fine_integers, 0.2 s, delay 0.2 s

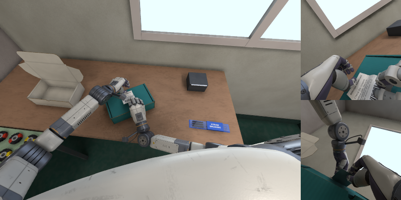R 515 -2 115, 95 14 -28, 28 0 96, 0, tips 14 41 124, 21 51 126, 4 53 125, -12 47 121, -28 49 109. L 621 7 96, 23 -29 -93, -82 46 -35, 18, tips 16 -33 123, 21 -65 125, 4 -66 125, -12 -66 121, -27 -68 109. Base. Head -14 57. Camera 117 -17 719, 53 -13 -84, -25 -97 0
51499,-194,11513,13622,15112,11769,0,1440,4102,12389,2082,5127,12552,416,5284,12504,-1239,4704,12062,-2793,4902,10929,62054,701,9573,-14975,26330,-5766,1770,1577,-3276,12282,2100,-6521,12519,374,-6573,12496,-1208,-6624,12139,-2706,-6820,10911,0,0,0,-2475,9989

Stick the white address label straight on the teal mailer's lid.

51518,-168,11509,13627,15140,11774,0,1549,5029,12064,2005,4199,12174,414,4912,12306,-1236,4684,12052,-2785,4898,10929,62013,765,8999,-15001,26342,-5689,2494,1466,-2608,12482,2098,-6550,12533,376,-6579,12493,-1210,-6619,12142,-2712,-6802,10909,2,-2,2,-2467,9986
